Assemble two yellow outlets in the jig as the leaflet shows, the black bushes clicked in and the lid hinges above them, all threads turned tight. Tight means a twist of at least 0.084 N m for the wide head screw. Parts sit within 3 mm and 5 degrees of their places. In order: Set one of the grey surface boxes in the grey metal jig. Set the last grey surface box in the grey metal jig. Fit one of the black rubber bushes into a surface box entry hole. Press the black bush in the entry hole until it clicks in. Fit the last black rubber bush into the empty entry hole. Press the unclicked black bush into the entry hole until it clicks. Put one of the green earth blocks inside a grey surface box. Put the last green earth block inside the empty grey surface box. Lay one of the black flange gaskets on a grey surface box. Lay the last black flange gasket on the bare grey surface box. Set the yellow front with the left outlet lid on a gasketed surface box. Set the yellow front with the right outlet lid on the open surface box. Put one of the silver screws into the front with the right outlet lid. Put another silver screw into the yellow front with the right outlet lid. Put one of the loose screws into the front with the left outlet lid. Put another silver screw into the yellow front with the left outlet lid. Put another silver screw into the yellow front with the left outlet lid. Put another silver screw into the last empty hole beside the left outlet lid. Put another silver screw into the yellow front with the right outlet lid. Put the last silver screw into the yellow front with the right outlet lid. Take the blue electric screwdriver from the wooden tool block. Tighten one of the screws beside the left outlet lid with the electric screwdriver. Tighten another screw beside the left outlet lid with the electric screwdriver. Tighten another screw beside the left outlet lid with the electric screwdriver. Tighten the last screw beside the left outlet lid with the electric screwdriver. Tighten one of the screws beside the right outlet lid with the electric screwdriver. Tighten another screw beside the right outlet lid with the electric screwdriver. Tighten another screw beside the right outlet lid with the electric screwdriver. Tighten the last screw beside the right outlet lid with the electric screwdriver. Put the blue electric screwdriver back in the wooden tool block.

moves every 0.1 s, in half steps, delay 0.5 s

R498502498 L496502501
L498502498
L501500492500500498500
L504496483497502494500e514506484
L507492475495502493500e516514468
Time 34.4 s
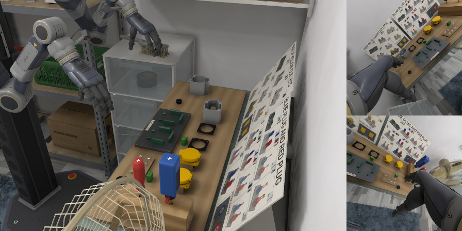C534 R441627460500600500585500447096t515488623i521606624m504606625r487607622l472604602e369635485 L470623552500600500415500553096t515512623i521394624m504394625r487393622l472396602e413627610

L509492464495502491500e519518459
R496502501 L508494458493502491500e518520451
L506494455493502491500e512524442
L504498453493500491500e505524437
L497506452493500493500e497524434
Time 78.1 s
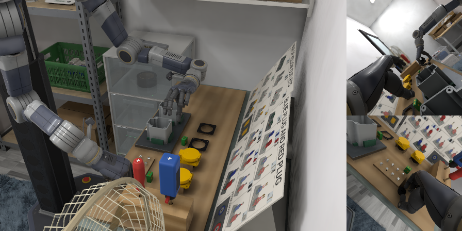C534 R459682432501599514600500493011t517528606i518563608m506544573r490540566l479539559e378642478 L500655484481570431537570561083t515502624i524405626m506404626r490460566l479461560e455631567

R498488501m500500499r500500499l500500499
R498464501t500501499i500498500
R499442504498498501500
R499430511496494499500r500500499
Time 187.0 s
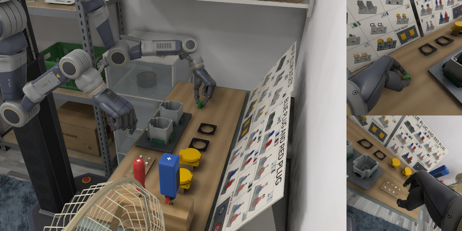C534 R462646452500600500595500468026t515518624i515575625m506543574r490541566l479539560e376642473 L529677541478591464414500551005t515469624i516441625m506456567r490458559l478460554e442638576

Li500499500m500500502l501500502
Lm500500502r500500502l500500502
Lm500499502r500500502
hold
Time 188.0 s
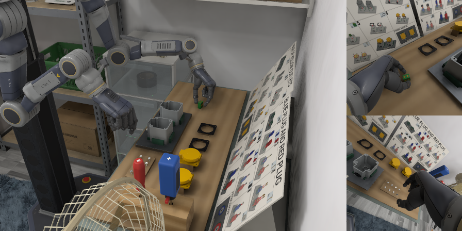C534 R462646452500600500595500468026t515518624i515575625m506543574r490541566l479539560e376642473 L528677541478591464414500551014t515474624i515433625m506457574r490460565l478461560e442638576

R472496471 L494478495517498480500
R485498484 L494484495520498475500
R491500492 L494484495520498475500
L493486496520498475500
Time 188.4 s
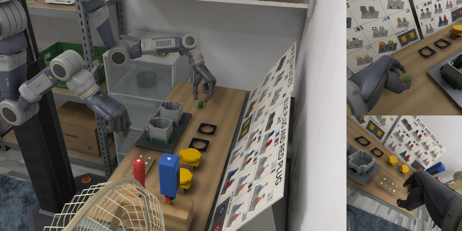C534 R454644444500600500595500468026t515518624i515575625m506543574r490541566l479539560e374641476 L529670541479591464414500551017t515475624i515431625m506456574r490460566l479461560e442638576

L493488496520496475500
L494496495518496476500
L495506497515498481500
L498520499507500489500
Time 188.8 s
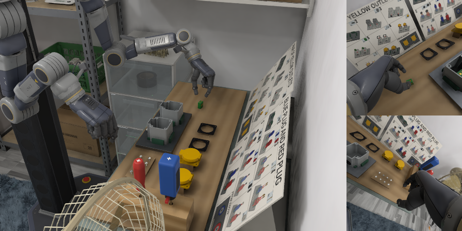C534 R449643438500600500595500468026t515518624i515575625m506543574r490541566l479539560e374641477 L528665541494597475414507550017t515476624i515431625m506456574r490460566l479461560e435640574

R498502501 L498526501
L498522501500500500500
L498512501
L498506501
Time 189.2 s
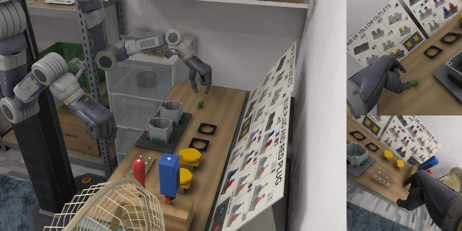C534 R449643438500600500595500468026t515518624i515575625m506543574r490541566l479539560e374641477 L528663540512599489415516549017t515476624i515431625m506456574r490460566l479461560e428641573

hold
hold
hold
L498518501500504500500
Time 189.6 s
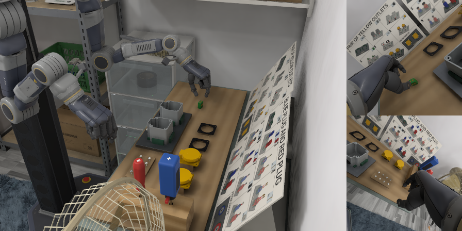C534 R449643438500600500595500468026t515518624i515575625m506543574r490541566l479539560e374641477 L528667540515599491415517550017t515476624i515431625m506456574r490460566l479461560e426642573

L499534502500506500500
L499538504500506500500
L499534502499506498500
L499522502
L498508501500502500500
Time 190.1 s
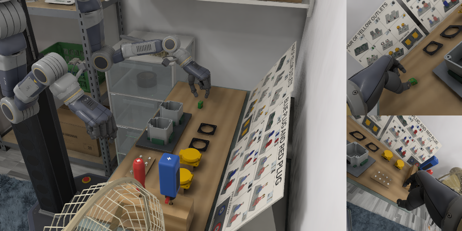C534 R449643438500600500595500468026t515518624i515575625m506543574r490541566l479539560e374641477 L528668540515599491415517550017t515476624i515431625m506456574r490460566l479461560e426642573

L498500501
hold
Lt500495500i500503500
Lt500494500i500504500
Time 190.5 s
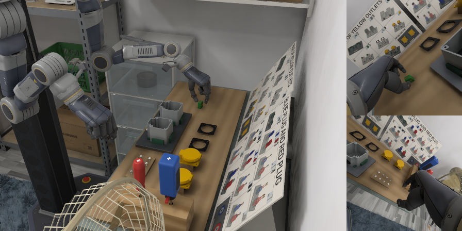C534 R449643438500600500595500468026t515518624i515575625m506543574r490541566l479539560e374641477 L528676541515598490418518554017t515476624i515431625m506456574r490460566l479461560e425642573

Li500504500
Lt500496500i500504500
Lt500496500i500504500
Lt500496500i500505500
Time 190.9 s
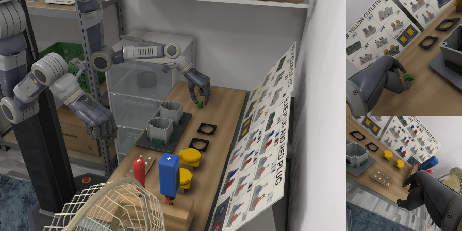C534 R449643438500600500595500468026t515518624i515575625m506543574r490541566l479539560e374641477 L528676541514598490418517554016t515475624i516431625m506456574r490460566l479461560e425642573

Lt500496500i500505500
Lt500496500i500505500
Lt500499499i500502499
Lt500495498i501506498m500500499r500499499l500500499
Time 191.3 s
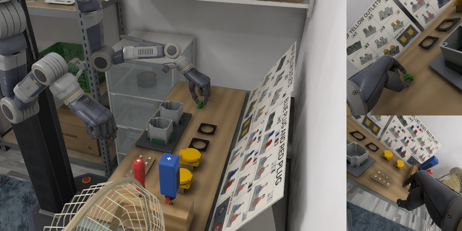C534 R449643438500600500595500468026t515518624i515575625m506543574r490541566l479539560e374641477 L528676541514598490418517554008t515469624i516436625m506456574r490460566l479461560e425642573

Lt501491497i502508497m500500497r500500497l500500497
Li501507498l501500497
Li501507498m500500497r500500497
Lm500500497r500500497l501499497
